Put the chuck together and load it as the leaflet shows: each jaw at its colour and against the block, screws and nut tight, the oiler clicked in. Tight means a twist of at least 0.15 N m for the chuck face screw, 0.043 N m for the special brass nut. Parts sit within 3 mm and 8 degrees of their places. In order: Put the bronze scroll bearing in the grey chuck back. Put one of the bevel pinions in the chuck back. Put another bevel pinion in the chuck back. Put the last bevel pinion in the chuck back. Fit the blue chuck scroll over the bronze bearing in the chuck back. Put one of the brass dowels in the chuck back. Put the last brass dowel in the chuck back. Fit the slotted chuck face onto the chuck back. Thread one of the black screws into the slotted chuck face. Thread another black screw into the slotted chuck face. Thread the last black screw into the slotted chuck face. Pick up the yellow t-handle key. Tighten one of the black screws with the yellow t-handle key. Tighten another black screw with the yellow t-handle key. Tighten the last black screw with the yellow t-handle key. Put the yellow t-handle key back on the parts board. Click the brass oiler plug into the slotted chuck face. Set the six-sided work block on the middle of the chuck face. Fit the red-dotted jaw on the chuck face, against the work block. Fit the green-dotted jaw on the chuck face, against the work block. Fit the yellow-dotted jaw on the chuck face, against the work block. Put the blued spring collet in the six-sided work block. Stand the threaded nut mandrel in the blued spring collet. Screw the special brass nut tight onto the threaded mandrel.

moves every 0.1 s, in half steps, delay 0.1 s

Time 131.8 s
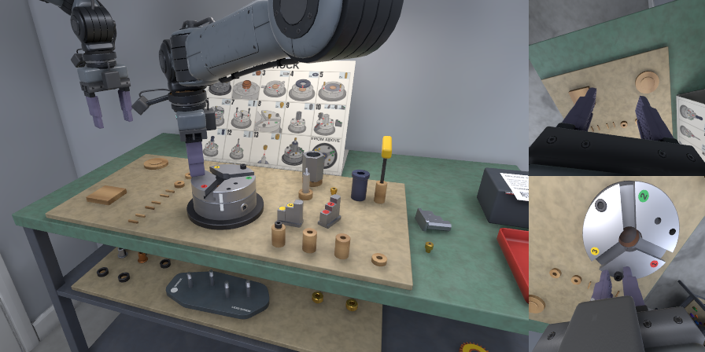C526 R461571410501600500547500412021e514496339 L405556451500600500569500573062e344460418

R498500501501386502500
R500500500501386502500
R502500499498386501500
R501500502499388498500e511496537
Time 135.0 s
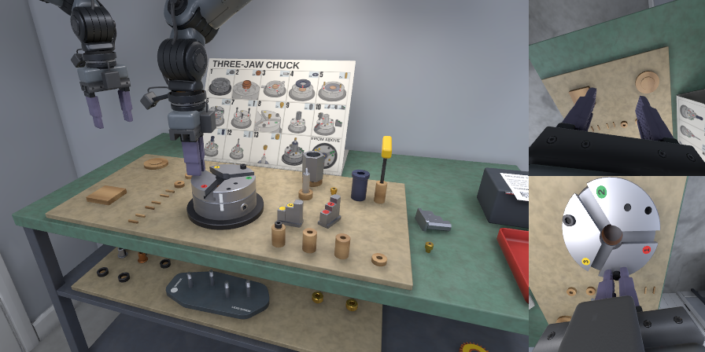C526 R460571410500600500484500401012e524463402 L405556451500600500569500573062e344460418

R501500502500528500500
R501500502500554500500
R501500502500582500500
R501500502500602500500
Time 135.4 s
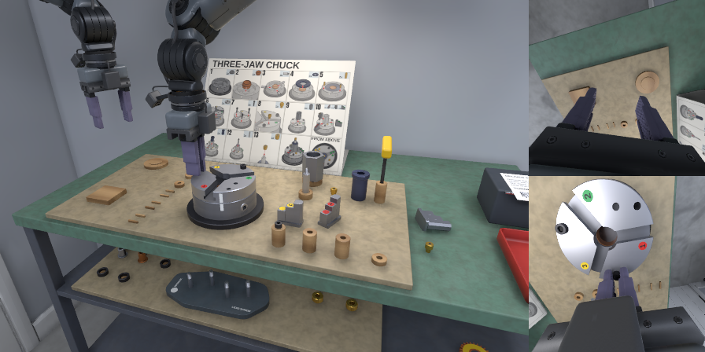C526 R461571410500600500456500410012e526467398 L405556451500600500569500573062e344460418

R500500500500610500500
R500500500500612500500e509542454
R498500501500612500500
R497500499500612500500
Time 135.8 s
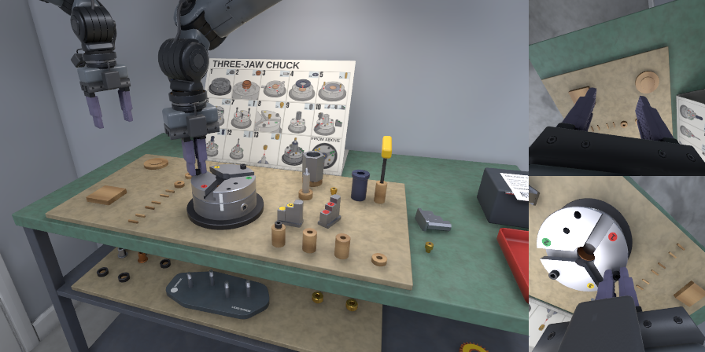C526 R461571410500600500404500474012e528476389 L405556451500600500569500573062e344460418

R497500499500612500500
R496500499500612500500
R496500499500612500500
R496500499501612502500
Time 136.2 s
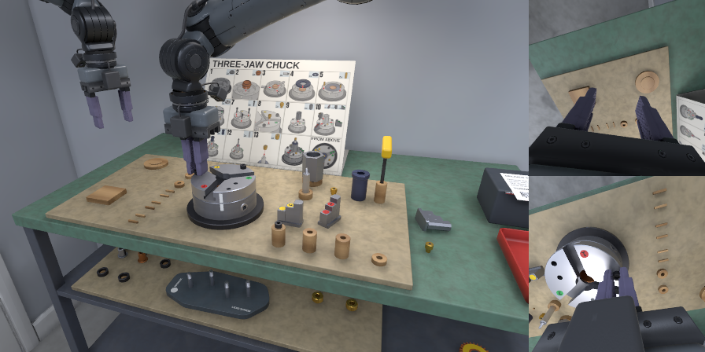C526 R461571410501600500417501556012e527483379 L405556451500600500569500573062e344460418

R494500500501612502500
R494500500501612502500
R492500501501612502500
R492500503501612502500
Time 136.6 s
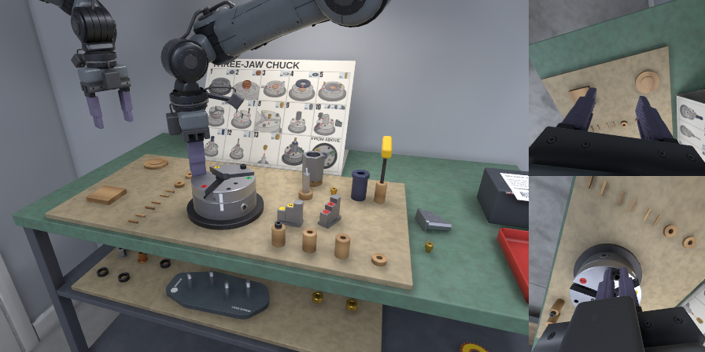C526 R461571410501600500488500599012e524490366 L405556451500600500569500573062e344460418

R492500503501614502500
R493500505501614502500
R493500505501612502500
R493500505503612501500
